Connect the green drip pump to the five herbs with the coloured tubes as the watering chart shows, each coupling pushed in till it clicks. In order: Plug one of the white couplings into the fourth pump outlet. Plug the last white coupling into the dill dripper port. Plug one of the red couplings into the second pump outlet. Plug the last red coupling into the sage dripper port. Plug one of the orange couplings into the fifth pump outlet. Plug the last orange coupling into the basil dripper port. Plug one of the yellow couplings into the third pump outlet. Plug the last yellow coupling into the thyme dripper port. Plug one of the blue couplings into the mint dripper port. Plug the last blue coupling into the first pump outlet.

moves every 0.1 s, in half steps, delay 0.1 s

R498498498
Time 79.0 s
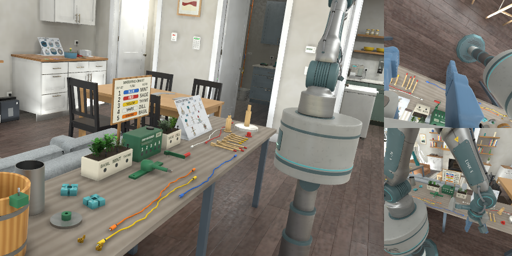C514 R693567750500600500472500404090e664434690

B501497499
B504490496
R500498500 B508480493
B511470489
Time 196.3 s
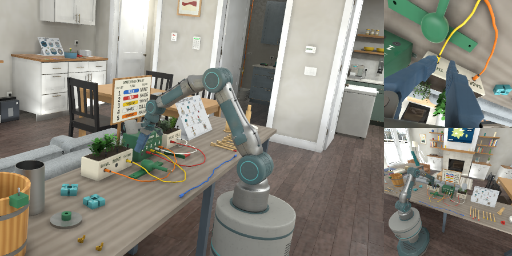C514 R446644697465591520476511404024e536535640

R564464424541460517500
R574478418533454507500
R582492418526452495500
R586508419522452484500
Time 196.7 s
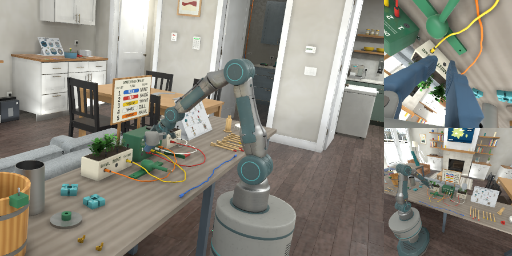C514 R461640681450582529506536407024e554525625

R588520419518452475500
R587532421511452468500
R584538425503452460500
R579544430494454452500
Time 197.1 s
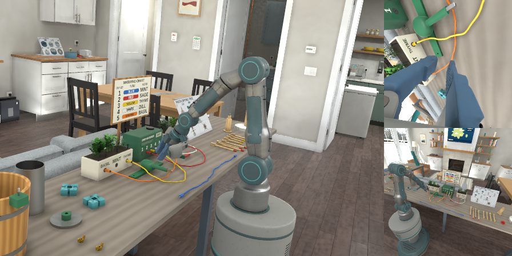C514 R479646664459589521544540420024e565522619

R576546435487458448500
R573548440479462446500
R572550442471464444500
R569554446469466446500
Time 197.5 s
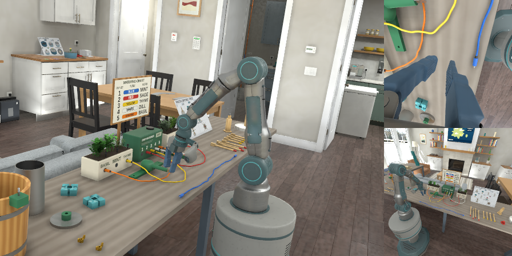C514 R494656652490599502575509435024e559523621

R565558449470466450500
R555556457476472460500
R540550470483482474500
R524534483491490486500
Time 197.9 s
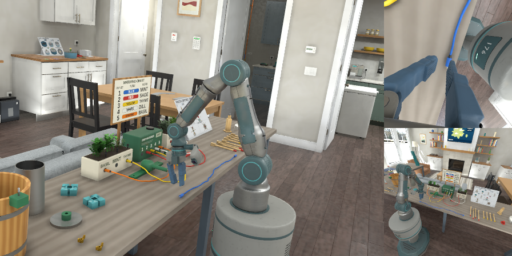C514 R504668643519597486585476452024e543529628

R512516492
hold
hold
hold
R500498500
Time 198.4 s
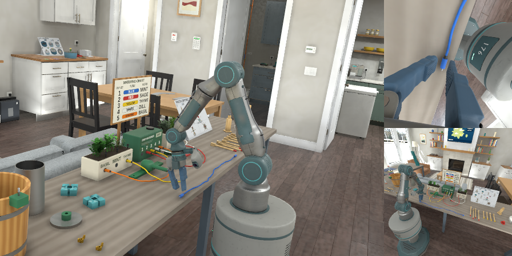C514 R506670642522596485585474454024e541530629

hold
R500498502
hold
hold
hold
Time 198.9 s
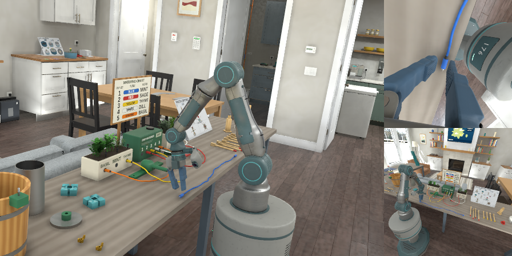C514 R505670642522596485585473454024e540530629

R505512497500498500493
R510526494
R510530494
R508524493
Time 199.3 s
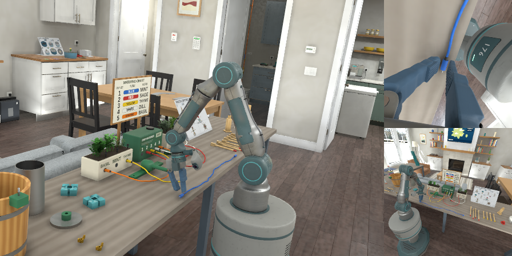C514 R506674642522596485585473455017e537532630

R507518495
R505514497
R504510499
R502508498
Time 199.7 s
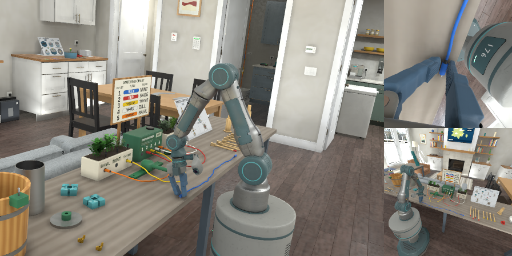C514 R507678641522596485585473455017e535533631

hold
hold
R502502498500500500491
R502502498500500500491
R502502498500500500491
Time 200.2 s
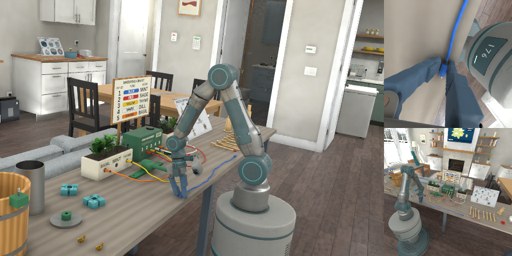C514 R507678641522596485585473455017e534533631

hold
R502502498500500500494
R502502498500500500494
R502502498498500500495
